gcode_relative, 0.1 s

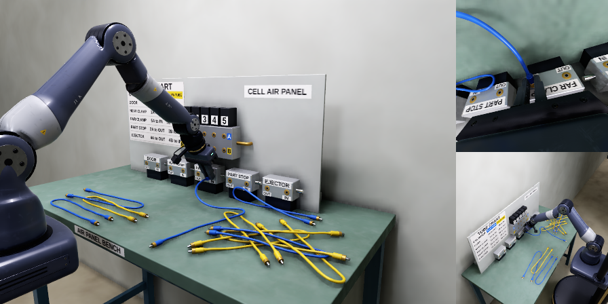R 701 24 75, 48 1 -87, -3 100 0, 12. Base. Camera -146 -756 390, 76 62 -20, 63 -77 -1

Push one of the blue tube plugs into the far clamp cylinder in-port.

G91 G1 X0.4 Y0.0 Z0.2 A0.0 B0.0 C0.0 S0.0
